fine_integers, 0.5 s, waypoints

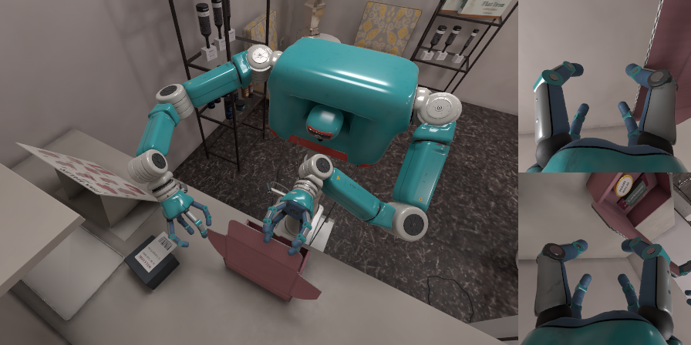R 584 -179 1087, 18 65 -74, 6 74 67, 66, tips 0 -40 123, 39 0 123, 0 40 123, -39 0 123. L 538 42 1187, 100 0 -9, -6 -70 -71, 79, tips 0 46 123, 46 0 123, 0 -46 123, -40 0 124. Base. Camera 747 93 1696, -55 -28 -79, -47 88 1
58364,-17852,108668,1868,27881,10652,6591,0,-3959,12329,3927,0,12308,0,3972,12302,-3945,0,12305,53759,4176,118715,-18399,7752,-16906,7861,0,4601,12305,4603,0,12274,0,-4599,12293,-4048,0,12352,0,0,0

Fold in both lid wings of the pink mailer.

58565,-17888,108540,1882,27898,10660,6622,0,-3929,12317,3948,0,12307,0,3982,12295,-3940,0,12306,50175,4020,113476,-18742,7751,-16854,7903,0,4620,12306,4636,0,12275,0,-4705,12308,-5659,0,12213,0,1,-4
